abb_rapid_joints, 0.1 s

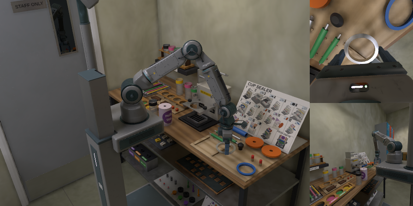R joints 30 54 -24 104 40 31 -38, 394 -374 828, 0 0 -100, -67 -74 0, 102. Torso joints 589. Base. Camera -618 -1255 1785, 49 75 -46, 82 -57 -7
MoveAbsJ [29.5,53.8,-24.4,104.1,39.7,31.1,-37.6], vmax, fine, tool0;
g_MoveTo 102.4;
Set_torso [589.5];
Set_base [0.0,0.0,0.0];

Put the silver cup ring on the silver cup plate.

MoveAbsJ [22.1,48.7,-25.6,110.0,39.2,30.5,-32.4], vmax, fine, tool0;
g_MoveTo 99.0;
